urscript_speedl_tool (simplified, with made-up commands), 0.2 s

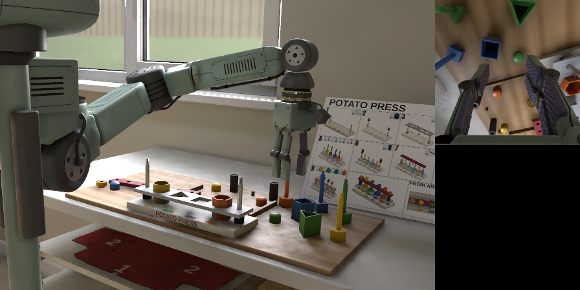R 170 250 1014, -1 100 -1, -79 -1 -62, 51. Base. Camera 1184, 1 19 98, 100 -3 0

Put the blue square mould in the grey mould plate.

speedl(in_tool([0.044, -0.110, 0.068, 0.04, 0.02, 0.66]), a=5)
rq_move(146)
set_base([0.000, 0.000, 0.00])
